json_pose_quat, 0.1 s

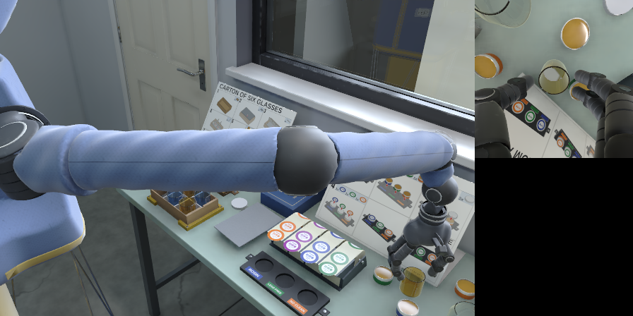R 866 -681 80, 0 0 -100, -82 57 0, 65, tips 0 -44 177, 15 43 178, -15 43 178. Base. Camera 37 -1097 931, 46 71 -53, 84 -55 -1
{"arm": {"position": [0.866, -0.681, 0.080], "rotation": [0.000, -0.462, 0.887, -0.001], "gripper": 0.065, "thumb": [0.000, -0.044, 0.177], "index": [0.015, 0.043, 0.178], "middle": [-0.015, 0.043, 0.178]}, "base": [0.000, 0.000, 0.000]}

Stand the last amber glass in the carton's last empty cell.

{"arm": {"position": [0.866, -0.681, 0.068], "rotation": [0.002, -0.462, 0.887, -0.002], "thumb": [0.000, -0.045, 0.177]}}
